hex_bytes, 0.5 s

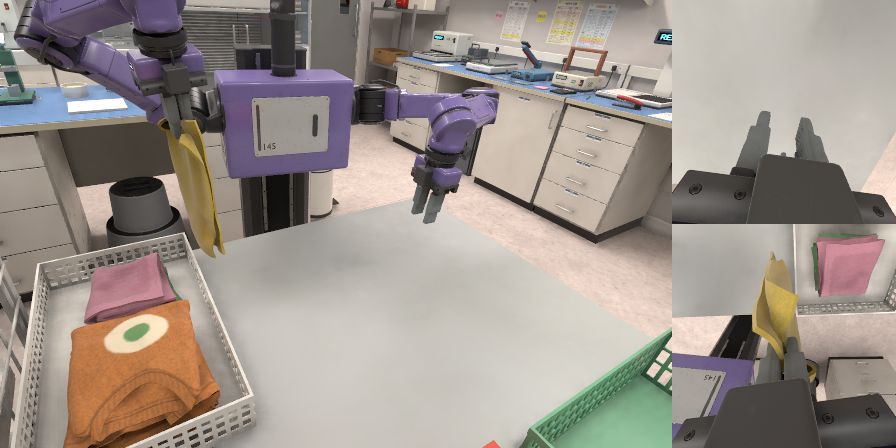R -245 199 624, -2 98 21, -81 10 -58, 7. L 217 402 746, -8 100 4, -49 -8 87, 30. Base. Camera 1319, 3 51 86, 100 -5 0

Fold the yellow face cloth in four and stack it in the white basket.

746B017EC7CA75870BFF5800800800800800800AE6800800800
